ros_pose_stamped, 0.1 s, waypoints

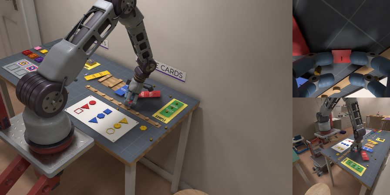R 756 32 805, -20 28 -94, -81 -59 0, 22, tips 18 -18 131, 18 20 130, -18 19 130, -18 -19 130. Base. Camera -138 -694 1657, 67 46 -58, 59 -80 5
pose: {position: {x: 0.7556, y: 0.0322, z: 0.8051}, orientation: {x: -0.877, y: 0.447, z: 0.155, w: 0.080}}
gripper: {position: 0.0222}
thumb: {thumb_x: 0.0184, thumb_y: -0.0181, thumb_z: 0.1306}
index: {index_x: 0.0184, index_y: 0.0201, index_z: 0.1302}
middle: {middle_x: -0.0184, middle_y: 0.0192, middle_z: 0.1304}
ring: {ring_x: -0.0184, ring_y: -0.0190, ring_z: 0.1302}
base: {forward: 0.0000, left: 0.0000, turn_left: 0.000}

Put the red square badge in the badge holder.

pose: {position: {x: 0.7557, y: 0.0326, z: 0.8050}, orientation: {x: -0.880, y: 0.443, z: 0.155, w: 0.080}}
gripper: {position: 0.0201}
thumb: {thumb_x: 0.0184, thumb_y: -0.0181, thumb_z: 0.1286}
index: {index_x: 0.0184, index_y: 0.0161, index_z: 0.1282}
middle: {middle_x: -0.0184, middle_y: 0.0162, middle_z: 0.1284}
ring: {ring_x: -0.0184, ring_y: -0.0160, ring_z: 0.1282}
base: {forward: -0.0001, left: 0.0000, turn_left: 0.000}
